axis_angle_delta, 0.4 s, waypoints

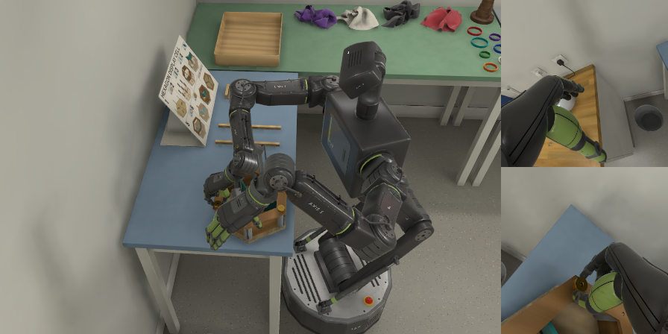R 523 0 967, 0 0 -100, 94 -35 0, 12, tips 15 27 124, 16 63 125, 7 45 63, -10 42 57, -22 41 52. L 523 341 1286, -1 0 -100, -100 0 1, 96, tips 15 12 123, 21 -106 124, 4 -106 125, -13 -107 122, -28 -104 102. Base. Camera 621 955 2207, -15 -65 -75, -97 26 -3

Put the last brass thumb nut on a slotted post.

right position: 0.0 0.0 0.0; gripper: 1.3; thumb: -1.4 0.0 0.0; index: 1.3 0.0 0.0; middle: 0.0 0.0 0.3; ring: 0.0 -0.1 0.3; little: 0.1 -0.1 0.3
left position: 0.0 0.0 0.0
base: 0.0 0.0 0.0
